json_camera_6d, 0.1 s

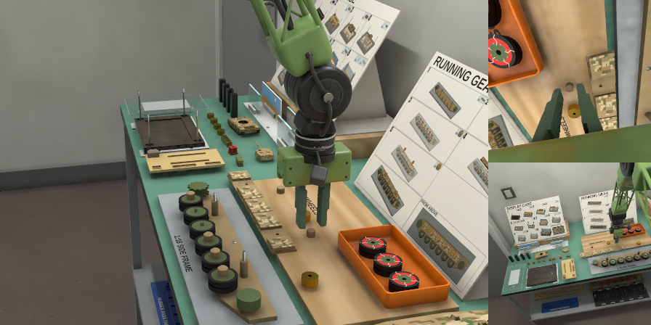R 112 107 1167, 0 92 39, -97 9 -23, 25. Base. Camera 580, 0 -92 -39
{"arm": {"position": [0.112, 0.107, 1.167], "rotation": [0.245, 0.377, -0.893, -0.969, 0.093, -0.227], "gripper": 0.025}, "base": [0.000, 0.000, 0.000]}

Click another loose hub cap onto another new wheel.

{"arm": {"position": [0.112, 0.119, 1.172], "rotation": [0.245, 0.376, -0.893, -0.969, 0.095, -0.226], "gripper": 0.025}, "base": [0.000, 0.000, 0.000]}
